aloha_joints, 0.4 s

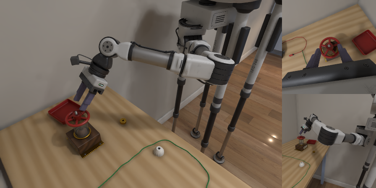R joints -69 99 78 109 -72 -72 130, 830 122 1060, 64 6 -77, 9 -100 0, 52. Torso joints 628. Base. Camera 876 679 1502, -36 -69 -62, -88 47 -2
[-1.202, 1.722, 1.358, 1.899, -1.262, -1.248, 2.272, 0.48, 0.628, 0.000, 0.000, 0.000]

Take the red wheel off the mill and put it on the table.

[-1.189, 1.705, 1.379, 1.883, -1.240, -1.235, 2.275, 0.48, 0.628, 0.000, 0.000, 0.000]
